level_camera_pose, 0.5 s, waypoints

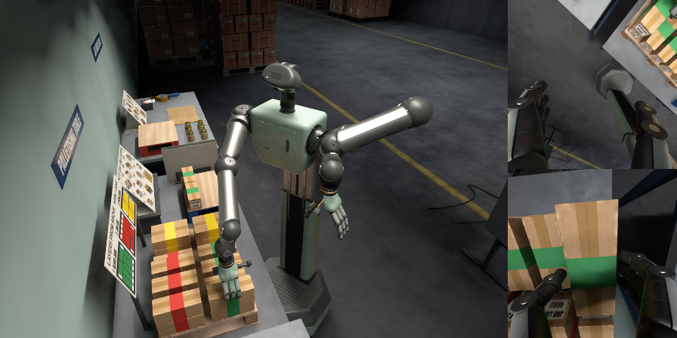R -134 1113 827, 1 100 1, 29 1 -96, 79, tips 0 -49 145, 23 47 147, 0 47 147, -23 47 147. L 231 813 867, 0 100 0, -78 0 62, 126, tips 0 76 145, 23 -74 147, 0 -74 147, -23 -74 147. Base. Camera 1364, -2 55 84, 100 3 0
R467778457501600501529501404079t500500500i500500500m500500500r500500500 L558703467500600500422500562126t500500500i500500500m500500500r500500500 B500500500

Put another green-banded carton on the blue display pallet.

R467783457500600501530501405079
